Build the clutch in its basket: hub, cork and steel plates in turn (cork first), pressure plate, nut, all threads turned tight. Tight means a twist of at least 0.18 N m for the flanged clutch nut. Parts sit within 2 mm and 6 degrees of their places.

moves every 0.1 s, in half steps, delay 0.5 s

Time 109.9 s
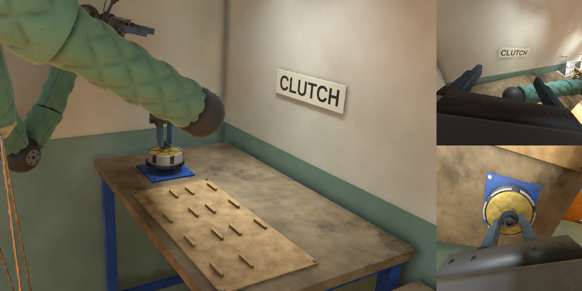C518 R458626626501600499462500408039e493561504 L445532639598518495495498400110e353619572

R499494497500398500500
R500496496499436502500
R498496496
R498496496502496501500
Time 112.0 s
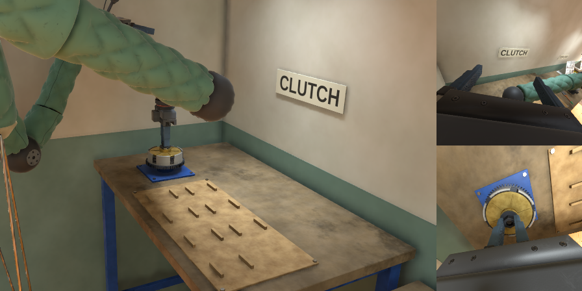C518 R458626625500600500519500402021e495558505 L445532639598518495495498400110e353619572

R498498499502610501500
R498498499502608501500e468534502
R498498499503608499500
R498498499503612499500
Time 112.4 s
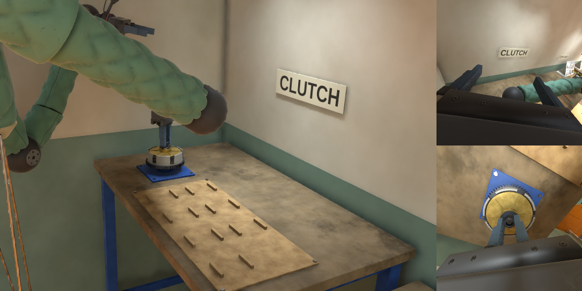C518 R458626625501600499451500413021e492563504 L445532639598518495495498400110e353619572

R498496499503612499500
R498496499502610501500
R498498499502610501500e455532506
R500496500503610499500
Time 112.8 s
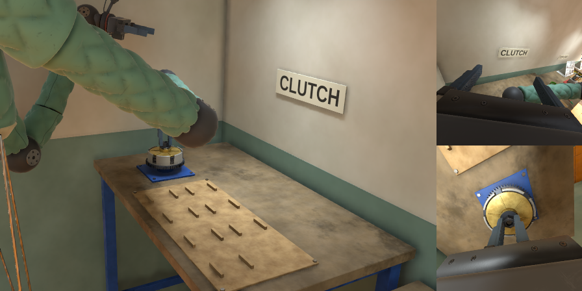C518 R458626625500600499403500475021e487571502 L444532639598518495495498400110e353619572

R500496500501610498500
R500496500501608498500
R498496499503610499500e446530510
R498496499503612499500
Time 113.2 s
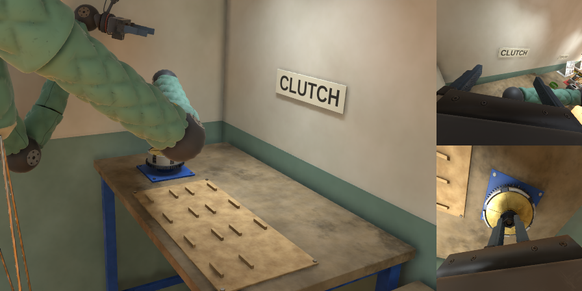C518 R458626625500600499415501553021e479580501 L445532639598518495495498400110e353619573

R499496497500610500500
R499496497502612501500e440522516
R499498497502612501500
R499498497500604500518
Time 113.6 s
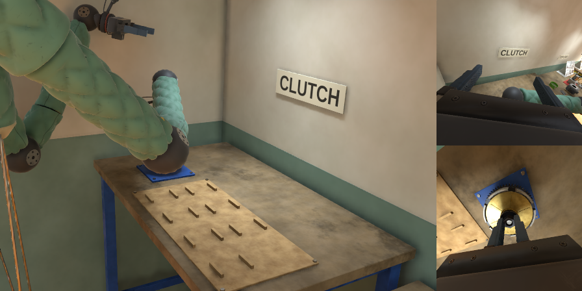C518 R458626625500600499478501598021e470588501 L444532639598518495495498400110e353619572

R499498497500566500500
R499498497502524501500
hold
hold
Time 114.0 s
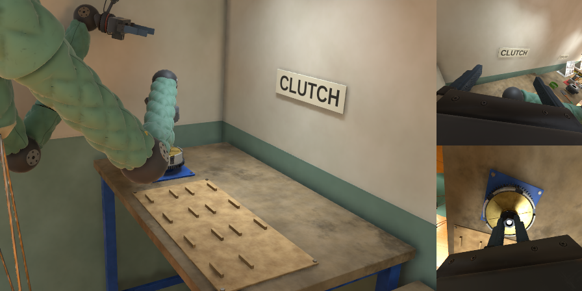C518 R458626625500600499556500583021e458594501 L444532640598518495495498400110e353619572

R499496497500500500500
hold
hold
hold
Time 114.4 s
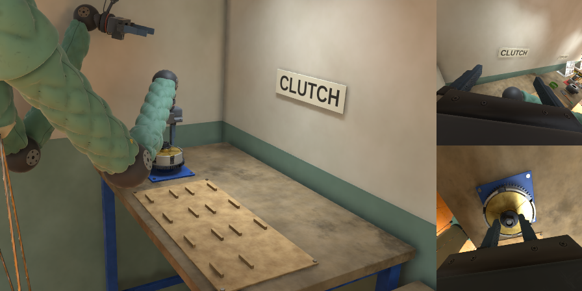C518 R458626625500600499588500547039e449598502 L444532639598518495495498400110e353619572

R499496497500456500500e533480508
R499496497500410500500
R502496497500392500500
R501496498500392500500e562462504
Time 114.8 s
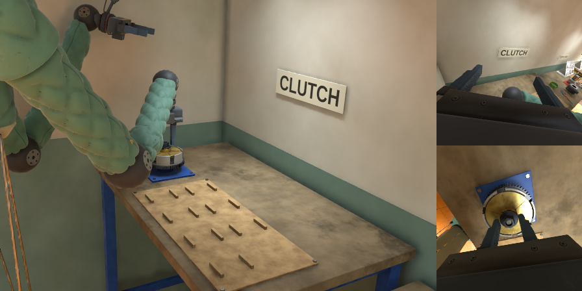C518 R458626626500600499589500546039e449598502 L445532639598518495495498400110e353619572

R502496497500392500500
R499496497499388502500
R499496497499392502500e550458509
R499494497501390503500
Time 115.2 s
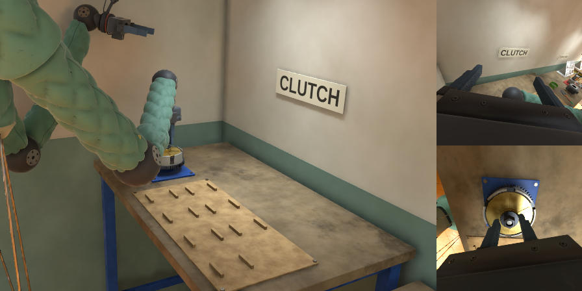C518 R458626626500600499562500578039e455596501 L444532639598518495495498400110e353619572

R502496497499392502500
R499496497499390502500
R499496497499390502500e540452514
R499496497501390503500
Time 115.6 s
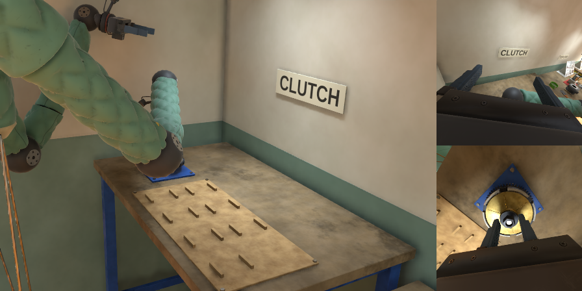C518 R458626626501600499486501599039e467589501 L445532639598518495495498400110e353619572

R501494498502390501500
R500496496500388500500
R499496497500388500500
R498496496499392502500e519456518
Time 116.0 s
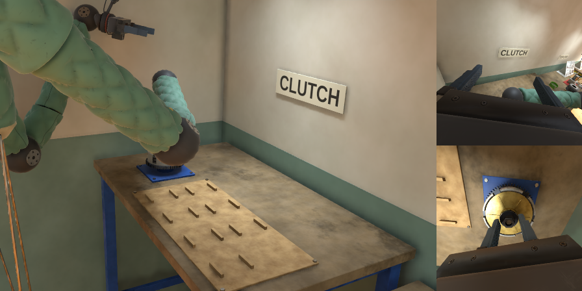C518 R458626626501600499414501551039e480579501 L445532639598518495495498400110e353619572

R499494497499392502500
R499494497500392500500
R499498497500390500500
R499496497500392500500
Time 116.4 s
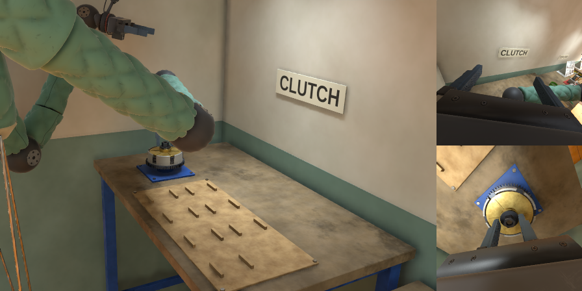C518 R458626626501600500404501472039e487571502 L445532639598518495495498400110e353619573

R499496497499390502500
R499496497499392502500e509462519
R499496497500390500500
R499494497500390500500
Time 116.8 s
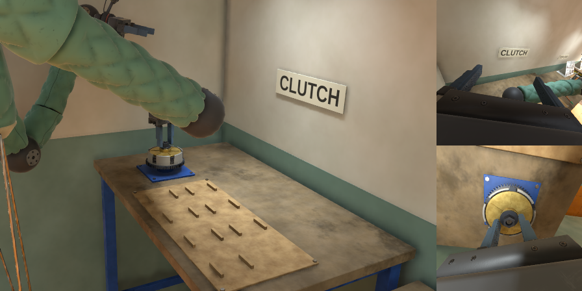C518 R458626626501600500444500417039e491564503 L445532639598518495495498400110e353619572

R499496497499392502500
R499496497499398502500
R499496497502436501500
hold
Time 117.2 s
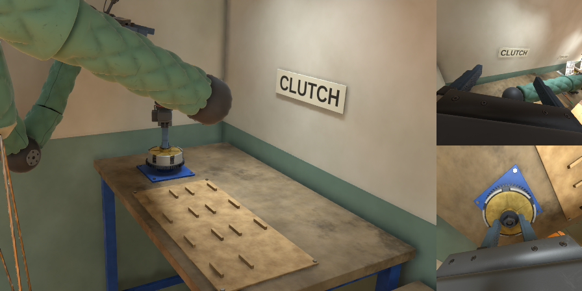C518 R458626626501600499531499405039e496555506 L445532639598518495495498400110e353619572

hold
R499496497500500500461
hold
hold
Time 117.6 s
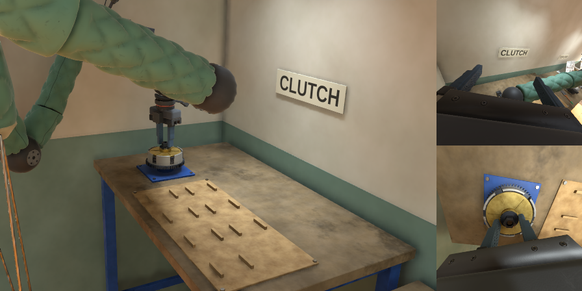C518 R458626626500600499584499445039e498550507 L445532639598518495495498400110e353619572

hold
hold
hold
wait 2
R499496497500508500500
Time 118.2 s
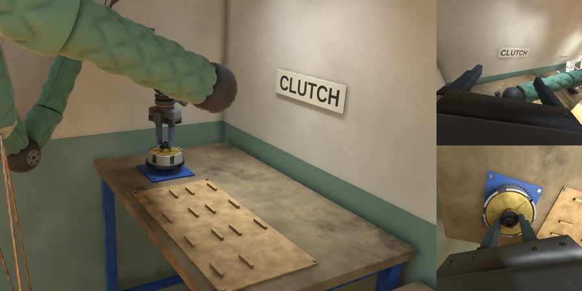C518 R458626626500600500585500447039e498550507 L445532639598518495495498400110e353619572

R499496497500546500500e487508506
R499496497500586500500
R499496497501606498500
R499496497501608498500
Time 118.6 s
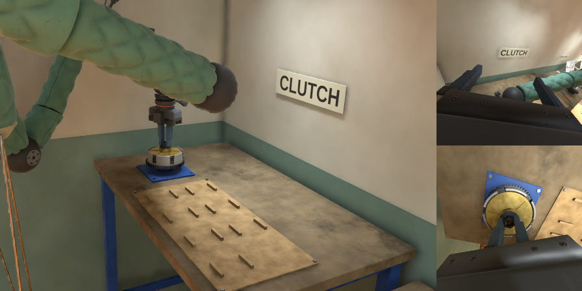C518 R458626626500600500585499447022e498550507 L445532639598518495495498400110e353619572

R498496499500610500500
R498496499500610500500e476532502
R498496499501610498500
R498496499501610498500
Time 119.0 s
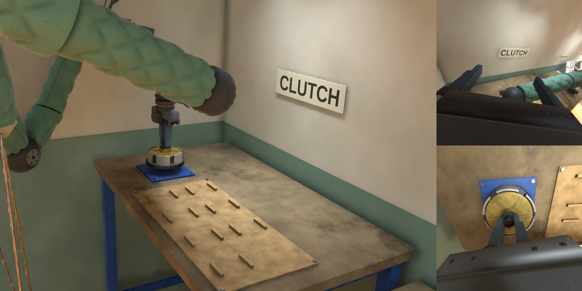C518 R458626626500600499556499417021e497552506 L445532639598518495495498400110e353619572

R498496499502610501500
R498496499502610501500e471534502
R498496499503610499500
R498496499503612499500
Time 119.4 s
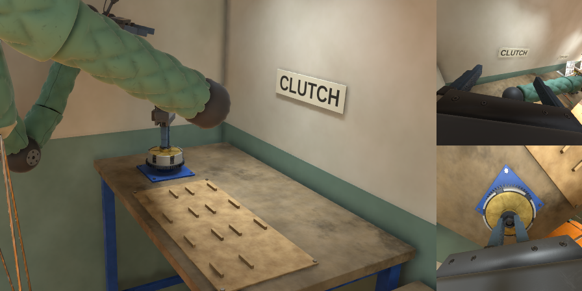C518 R458626625500600499479499402021e494559505 L445532639598518495495498400110e353619572

R498496499503612499500
R498496499503612499500e463534504
R498496499503612499500
R498496499503612499500
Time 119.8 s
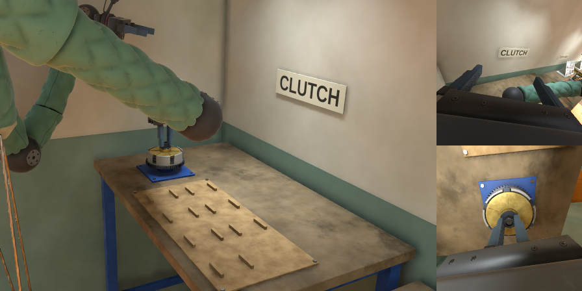C518 R458626625500600499415500447021e490566503 L445532639598518495495498400110e353619572

R500496500503612499500
R500496500503610499500e454532508
R500496500503612499500
R500496500503610499500
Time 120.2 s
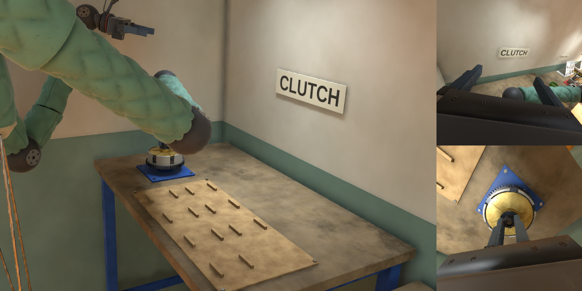C518 R458626625500600499406501534021e482576501 L444532639598518495495498400110e353619572

R500496500503610499500
R501496498503612499500e445528511
R501496498503612499500
R501496498503610499500
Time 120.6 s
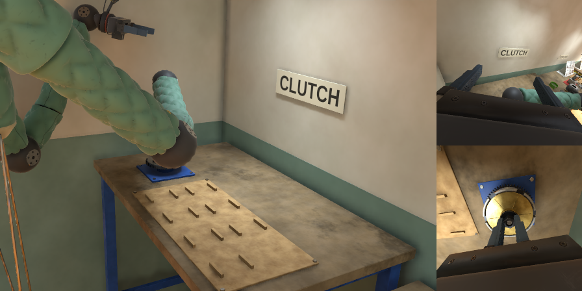C518 R458626625500600499460501592021e473585501 L444532639598518495495498400110e353619572

R499496497503608499500e440522516
R499496497503604499518
R499496497502566501500
R499496497500526500500
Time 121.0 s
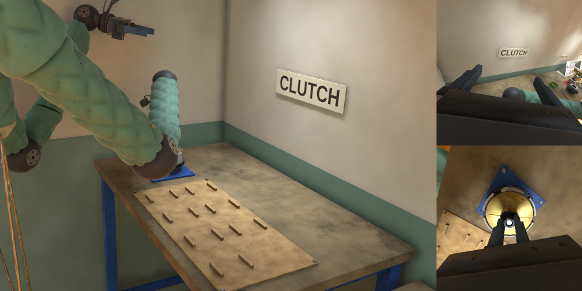C518 R458626625500600499530501596021e465591501 L444532639598518495495498400110e353619572

hold
hold
hold
R499496497502454501500e532480505
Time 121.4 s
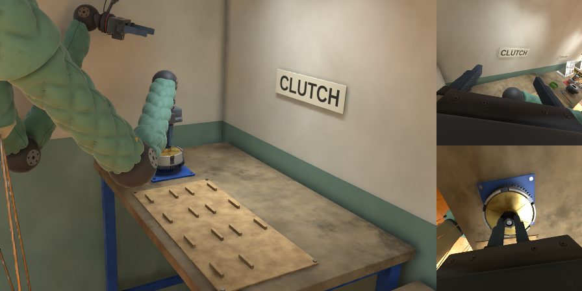C518 R458626626500600499588500548034e450598502 L445532639598518495495498400110e353619572

R499496497502410501500
R504496498500392500500
R499498497500392500500e560462508
R499496497499390502500
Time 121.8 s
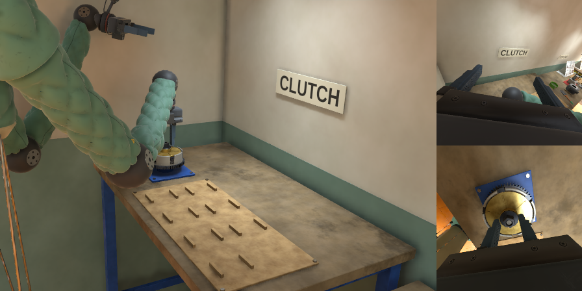C518 R458626625500600499589500546039e450598502 L445532639598518495495498400110e353619572

R500496496499392502500
R501494498499390502500e552456510
R499496497500392500500
R499496497501390503500
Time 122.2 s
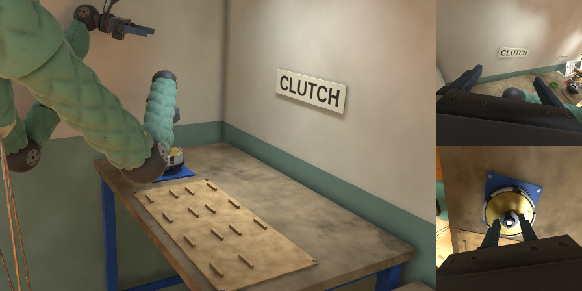C518 R458626626501600499545500589039e458594501 L445532639598518495495498400110e353619572

R499496497499388502500
R502494497499392502500e538452515
R499496497499390502500
R499496497501390503500
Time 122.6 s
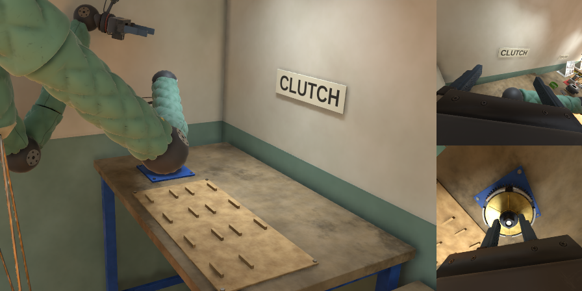C518 R458626626501600499459501591039e474585501 L444532639598518495495498400110e353619572

R499496497500392500500
R499494497500392500500
R499496497500390500500e522456518
R499496497499390502500
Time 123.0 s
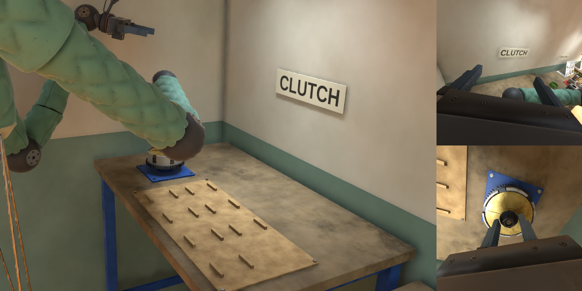C518 R458626626500600499405501532039e483576502 L445532639598518495495498400110e353619572

R499496497499390502500
R499496497499390502500
R500496496502390501500
R500496496500392500500e511462516
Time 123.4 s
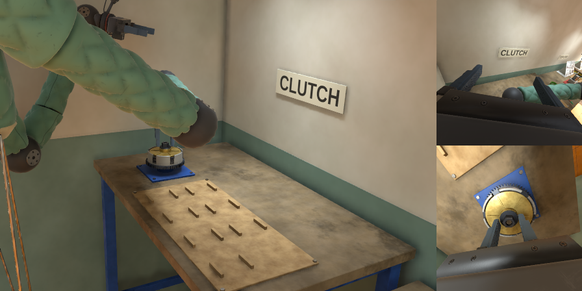C518 R458626626501600499407500463039e487570502 L445532639598518495495498400110e353619572

R499496497500390500500
R498494499499392502500
R499496497499390502500
R499494497500390500500
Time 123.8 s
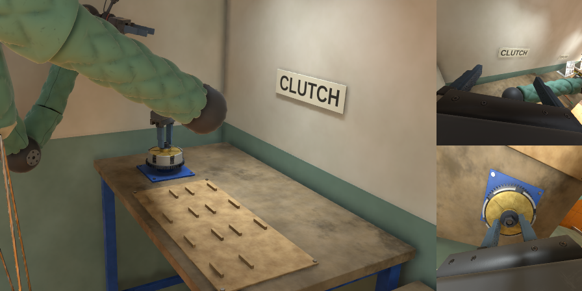C518 R458626626500600499462499408039e492562504 L445532639598518495495498400110e353619572

R499496497500398500500e500474516
R499496497500436500500
R499496497502476501500
hold
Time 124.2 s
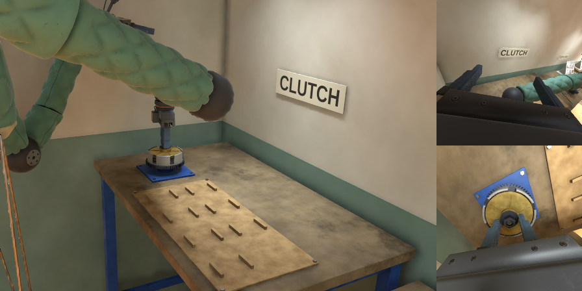C518 R458626626500600499549499413039e497553506 L445532639598518495495498400110e353619572

R500496496500500500461
hold
hold
hold
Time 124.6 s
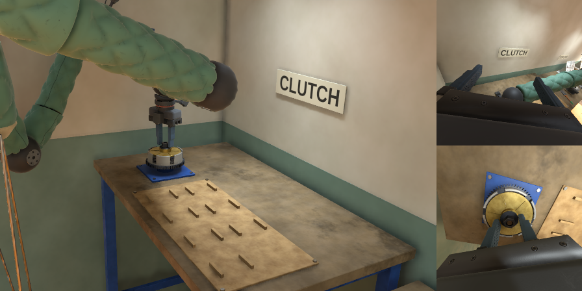C518 R458626626501600499584499446039e498549507 L445532639598518495495498400110e353619572

R499496497500508500500
R499496497500546500500
R499496497500588500500
R499496497500608500500e479528504
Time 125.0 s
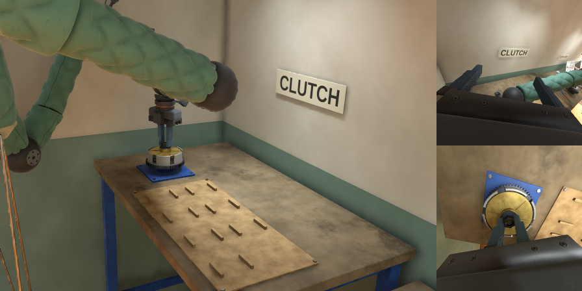C518 R458626625501600500585499447022e498549507 L445532639598518495495498400110e353619572

R499496497500612500500
R498496499501612498500
R498496499501614498500
R498498499500614500500e472534504
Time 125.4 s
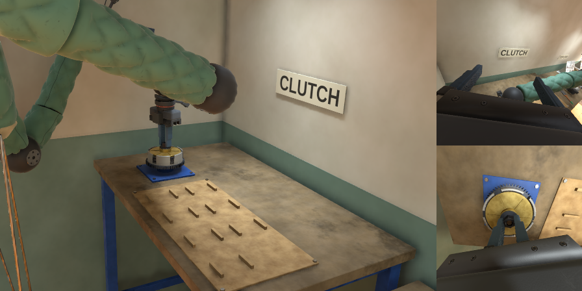C518 R458626625500600499570499429021e498551507 L445532639598518495495498400110e353619572

R498498499502612501500
R498498499503614499500
R498498499501614498500
R498498499502612501500e468534502
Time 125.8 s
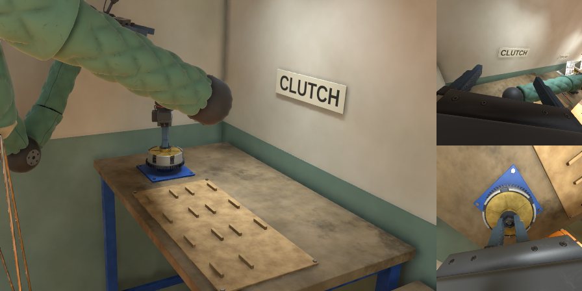C518 R458626625501600499495499400021e495557505 L445532639598518495495498400110e353619572

R498498499502614501500
R498498499503614499500
R498498499503612499500
R498498499503612499500
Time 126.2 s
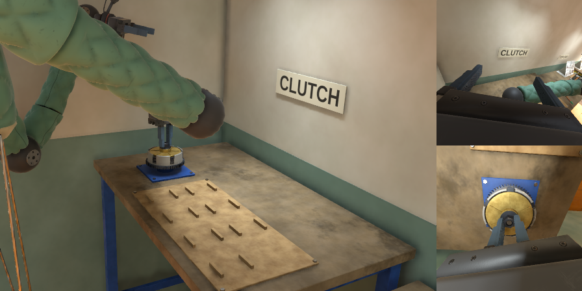C518 R458626625501600499423500436021e491565503 L445532639598518495495498400110e353619572

R498498499503612499500e459534506
R498498499503614499500
R498498499503614499500
R498498499502612501500
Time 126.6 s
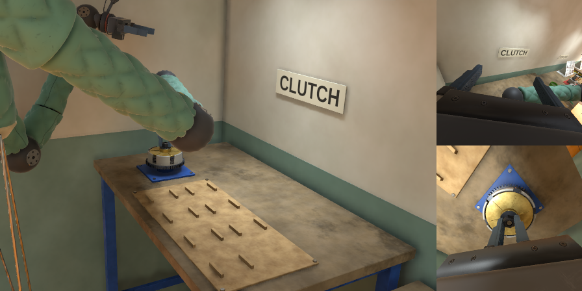C518 R458626625500600499403501524021e483575502 L444532639598518495495498400110e353619572

R498498499500610500500e448528509
R499498497500590500500
R499498497501566498500
R499498497501554498500
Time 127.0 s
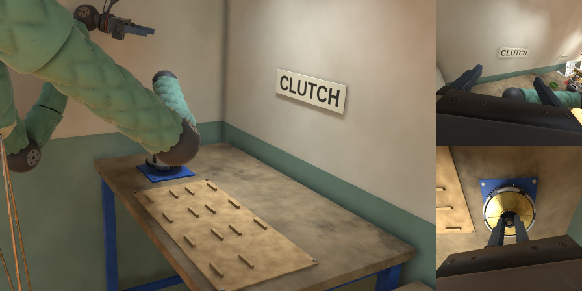C518 R458626625500600499452501588021e475584501 L444532639598518495495498400110e353619572

R499498497500552500500
R499496497502552501500
R499496497502554501500e472506512
R499496497500554500500
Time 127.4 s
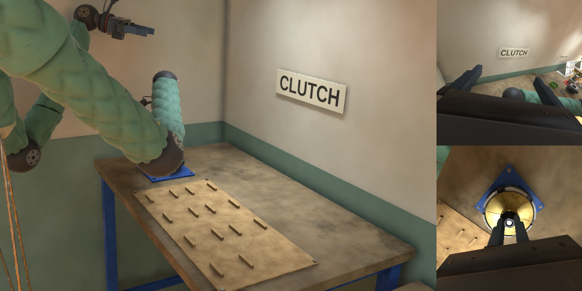C518 R458627625500600499515501599021e466590500 L444532639598518495495498400110e353619572

R499496497500550500500
R499496497500532500500
hold
hold
